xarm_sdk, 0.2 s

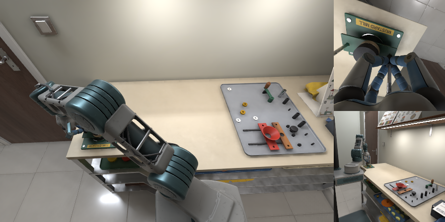R 441 537 93, 16 3 -99, 46 88 10, 11, tips 0 -15 156, 16 0 156, 0 15 156, -15 0 156. Base. Head -3 52. Camera 16 160 730, 62 -3 -78, -5 -100 0
arm.set_servo_cartesian([441.4, 536.8, 93.0, 174.3, 7.4, 151.6])
arm.set_gripper_position(59)
arm.move_thumb(0.0, -14.8, 156.4)
arm.move_index(15.7, 0.0, 156.2)
arm.move_middle(0.0, 15.4, 156.3)
arm.move_ring(-14.7, 0.0, 156.2)
base.move(0.0, 0.0, 0.0)
head.move(-2.9, 51.5)

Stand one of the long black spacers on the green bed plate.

arm.set_servo_cartesian([441.4, 537.1, 84.8, 174.2, 7.3, 151.7])
arm.set_gripper_position(0)
arm.move_thumb(0.0, -8.8, 153.4)
arm.move_index(6.7, 0.0, 152.2)
arm.move_middle(1.0, 6.4, 151.3)
arm.move_ring(-6.7, 0.0, 152.2)
head.move(-2.8, 51.5)
